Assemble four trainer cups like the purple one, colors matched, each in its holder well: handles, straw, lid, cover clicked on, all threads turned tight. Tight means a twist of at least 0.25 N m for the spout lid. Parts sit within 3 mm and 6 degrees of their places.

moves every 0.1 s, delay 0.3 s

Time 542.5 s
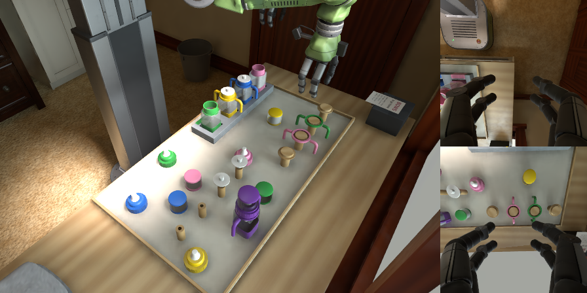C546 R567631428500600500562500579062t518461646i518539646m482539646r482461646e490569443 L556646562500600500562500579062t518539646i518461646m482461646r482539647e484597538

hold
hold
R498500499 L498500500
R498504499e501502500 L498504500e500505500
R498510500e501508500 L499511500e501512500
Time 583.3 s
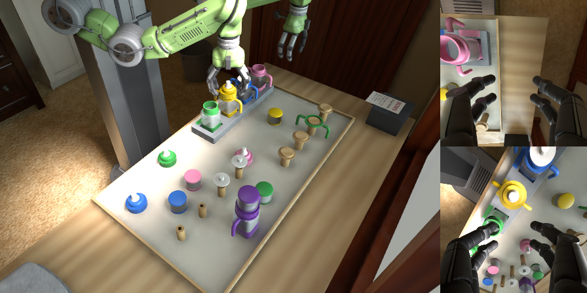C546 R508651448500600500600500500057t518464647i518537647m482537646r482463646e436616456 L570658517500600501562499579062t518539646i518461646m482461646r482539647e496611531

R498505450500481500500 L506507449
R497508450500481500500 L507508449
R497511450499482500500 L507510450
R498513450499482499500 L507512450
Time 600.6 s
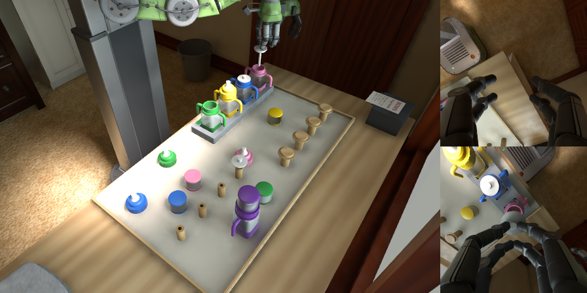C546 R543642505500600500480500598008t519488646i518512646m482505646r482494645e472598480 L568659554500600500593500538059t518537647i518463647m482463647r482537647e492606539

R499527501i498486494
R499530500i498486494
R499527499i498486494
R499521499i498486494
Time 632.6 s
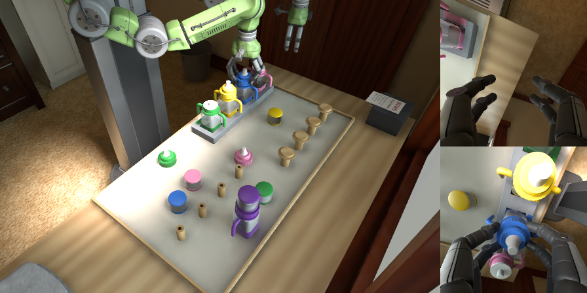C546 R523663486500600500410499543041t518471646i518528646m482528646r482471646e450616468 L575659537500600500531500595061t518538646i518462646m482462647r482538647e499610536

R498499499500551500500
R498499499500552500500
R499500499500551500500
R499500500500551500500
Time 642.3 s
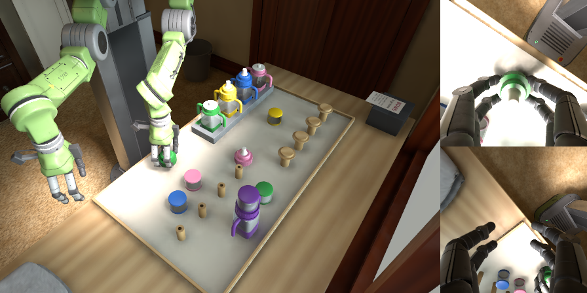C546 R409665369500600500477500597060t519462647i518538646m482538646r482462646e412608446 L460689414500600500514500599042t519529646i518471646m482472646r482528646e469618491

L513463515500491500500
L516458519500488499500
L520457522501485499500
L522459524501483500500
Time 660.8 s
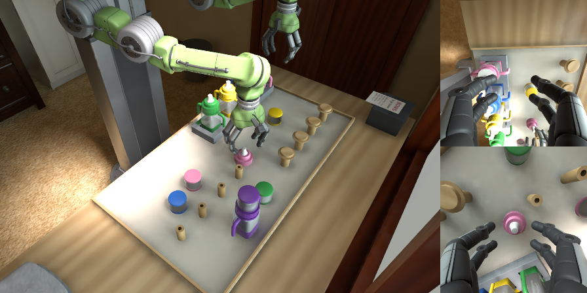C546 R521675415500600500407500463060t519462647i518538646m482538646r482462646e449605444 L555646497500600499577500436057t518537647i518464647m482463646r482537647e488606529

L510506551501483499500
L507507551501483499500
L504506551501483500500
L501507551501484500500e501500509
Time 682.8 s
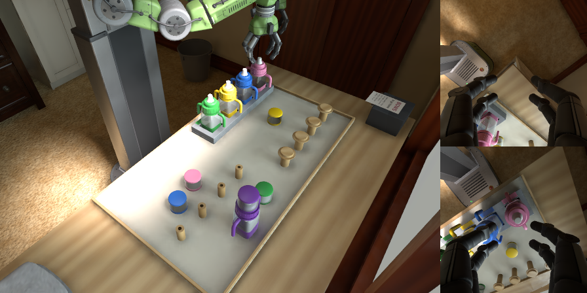C546 R538649497501600500593499537057t518464646i518536646m482536646r482463646e466606475 L555656562500600500599501513057t518537647i518464647m482463646r482537647e484613539

R497500448499502500500
R497501448500503500500
R497502448
R497503449499502500500
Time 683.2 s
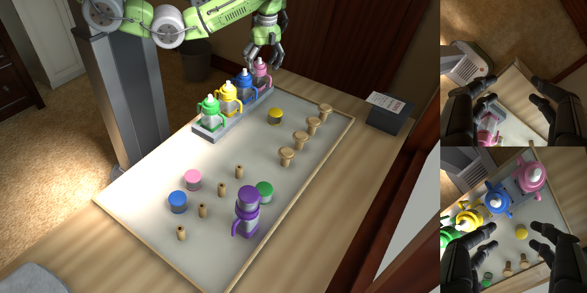C546 R537647474500600501594500534057t518464646i518536646m482536646r482463646e464607465 L555656562500600500599500513057t518537647i518464647m482463646r482537647e484613539

R496504449499502500500
R496506449499502500500
R497508449499502500500
R497511450499502500500
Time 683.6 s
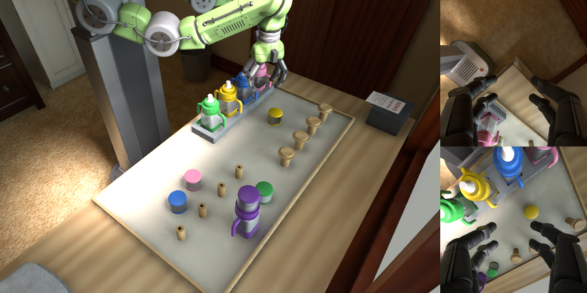C546 R536648448500600501595500530057t518464646i518536646m482536646r482463646e462608453 L555656562500600500599500513057t518537647i518464647m482463646r482537647e484613539

R497512451500502500500
R497514451500502500500
R497516451499502499500
R496517452499503499500
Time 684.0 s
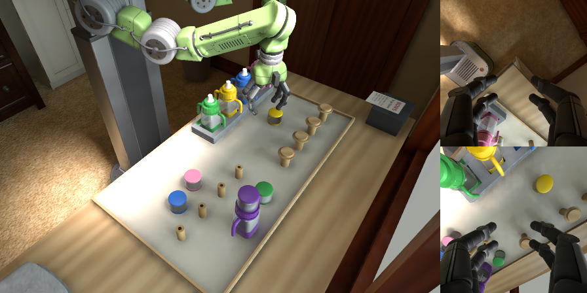C546 R535653426500600500596500528057t518464646i518536646m482536646r482463646e463609444 L555656562500600500599500513057t518537647i518464647m482463646r482537647e484613539

R496519453
R497521454499502499500
R498522456499502499500
R498521461
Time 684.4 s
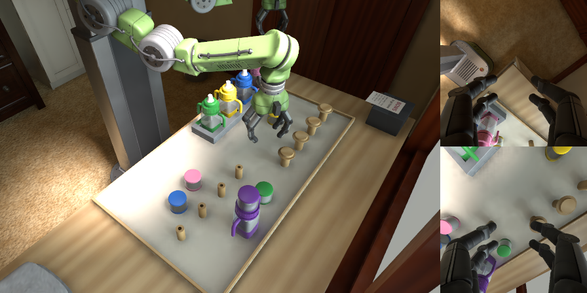C546 R534659407500600501597500524057t518464646i518536646m482536646r482463646e464608437 L555656562500600500599500513057t518537647i518464647m482463646r482537647e484613539

R498518467499501499500
R498514475499502499500
R498511483
R498507490
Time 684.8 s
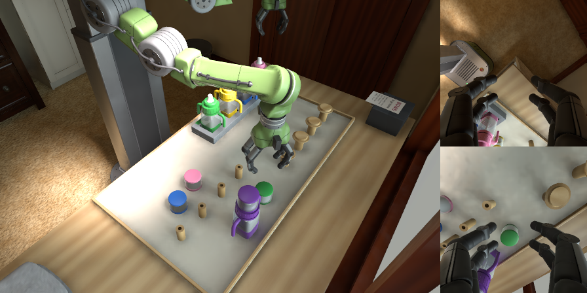C546 R533669388500600501597500522057t518464646i518536646m482536646r482463646e466605427 L555656562500600500599500513057t518537647i518464647m482463647r482537647e484613539

R499503495
R499500498500500500500
hold
hold
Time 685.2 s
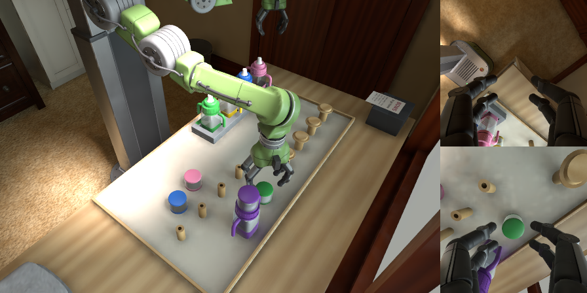C546 R532674379500600500598500521057t518464646i518536646m482536646r482463646e468601421 L555656562500600500599500513057t518537647i518464647m482463646r482537647e484613539

hold
R499501501e501501499 L499501500e500501500
R499506501e502505499 L499505500e500505500
R499509500e501508499 L499509500e500509500
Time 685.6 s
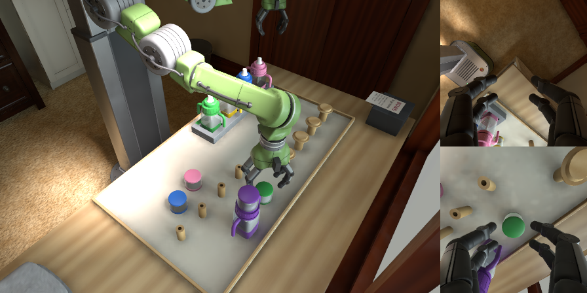C546 R532675378500600500598500521057t518464646i518536646m482536646r482463646e469600421 L555656562500600500599500513057t518537647i518464647m482463646r482537647e484613539

R498507500e501507499 L499507500e500508500
Re500501500 Le500502500
Re501499499 Le500500500
hold
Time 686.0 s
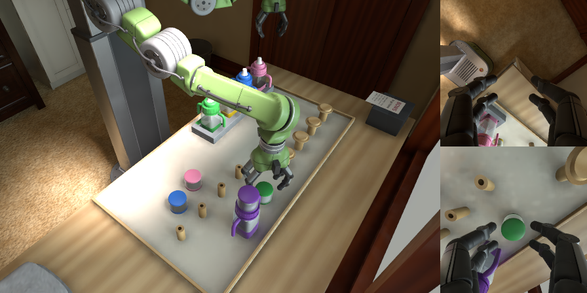C546 R532678378500600500598500521057t518464646i518536646m482536646r482463646e469602421 L555659562500600500599500513057t518537647i518464647m482463646r482537647e484615539

hold
hold
R499508501t500502500i500497500m500497500r500503500
R499516501t500506499i500491499m500491499r500509499
R499514501t500501500i500499500m500500501r500501500
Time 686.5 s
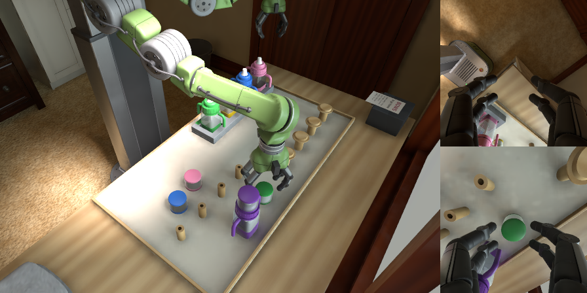C546 R532678378500600500598500521057t518464646i518536646m482536646r482463646e469603421 L555659562500600500599500513057t518537647i518464647m482463647r482537647e484615539

R499509500
R499505500t500497501m500505501
R498502500
Ri500501500
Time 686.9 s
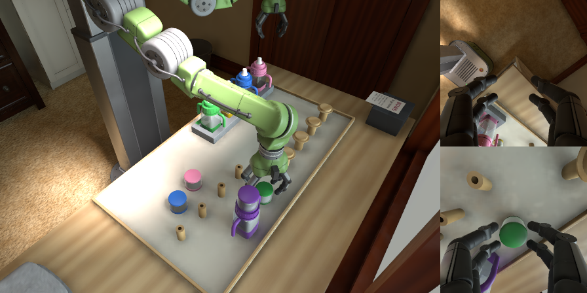C546 R532683379500600500598500521048t518467646i518531646m482531646r482468646e470602420 L555659562500600500599500513057t518537647i518464647m482463646r482537647e484615539

hold
hold
R499499501
hold
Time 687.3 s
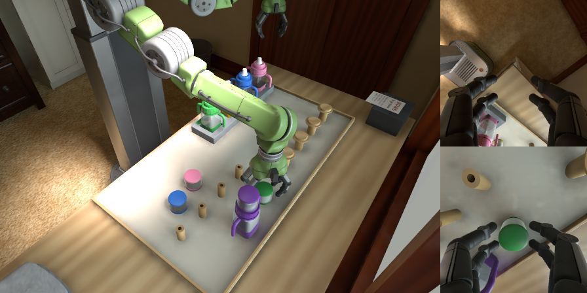C546 R532685378500600500598500521054t518464647i518535646m482536647r482465646e470602420 L555659562500600500599500513057t518537647i518464647m482463646r482537647e484615539

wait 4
Rt500506499i500495500m500494499r500505500 Lt500499500m500501500r500499500
Rt500512499i500489500m500488499r500511500
Rt500512500i500488500m500488500r500512500
Rt500511500i500488500m500488500r500512500
Rt500502499i500496499m500495499r500504499
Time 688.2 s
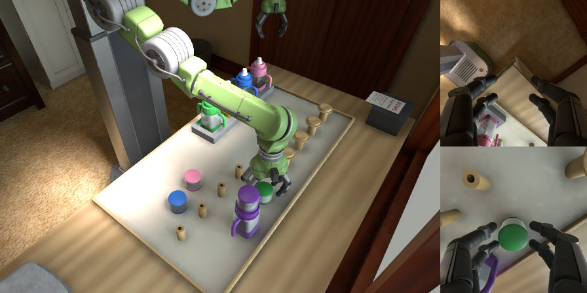C546 R532685379500600500598500521049t518468646i518533646m482533647r482467646e470602420 L555659562500600500599500513056t518536647i518464647m482464647r482536647e484615539

R498499501t500510496i500484494m500483494r500515495
Rt500519492i500472488m500471487r500527488
Rt500522491i500470487m500469486r500531486
R497494503m500471487r500530487 L503498497
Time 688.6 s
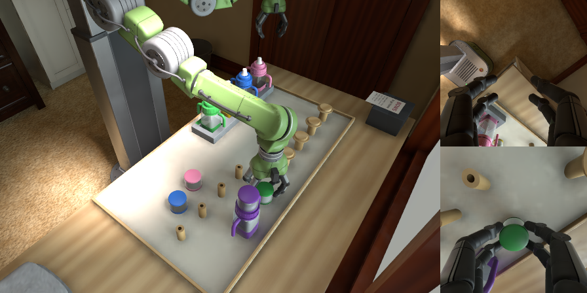C546 R532685379500600500598500521034t518475647i518525647m482525647r482475647e470602420 L555659562500600500599500513056t518536647i518464647m482464647r482536647e484615539

R494486508500499500500r500529488 L511497491
R491476514500498500500 L517497480500499499500
R488468520500497500500 L518496467
R486463524500497500500 L515495457
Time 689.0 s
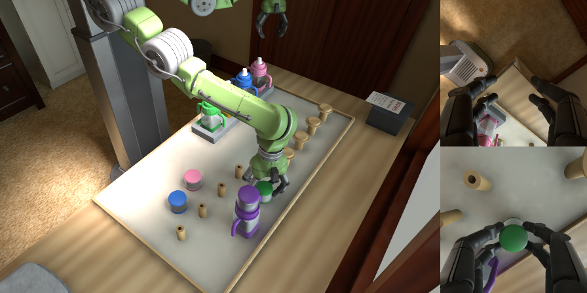C546 R532683380500600500598500521029t519477645i518523645m482523645r482477645e468605422 L556659561500600500599500513056t518536647i518464647m482464647r482536647e486615539

R484461527500496500500 L509495451500499500500
R482461529500495501500 L503496447
R481462531501496501500 L498497447499499499500
R481465534501496501500 L495498447499499499500
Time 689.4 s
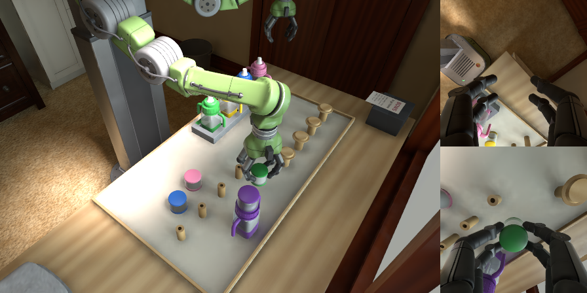C546 R528671387501600500597499524029t519477645i518523645m482523645r482477645e462612428 L563658548500600500599500514056t518536647i518464647m482464647r482536647e489615537

R480469536501495501500 L493498447499499500500
R478473538501494501500 L490498447499499500500
R477477540501494501500 L488499448499499500500
R476482543501494501500 L487499449499499500500
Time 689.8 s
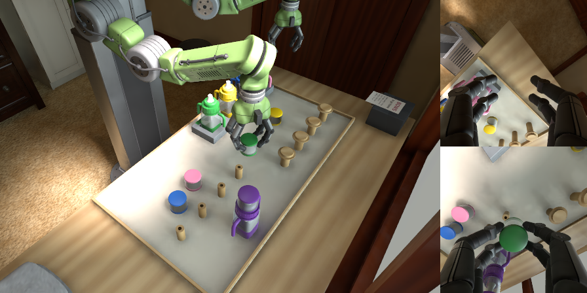C546 R520655401501600499595499531029t519477645i518523645m482523645r482477645e454614436 L563657525500600501599500516056t518536647i518464647m482464647r482536647e490616533

R475488544500494501500 L486500449499499500500
R474493544500493501500 L486503448499499500500
R474497545501493501500 L486508449499499500500
R476500542501494501500 L488515452499499500500
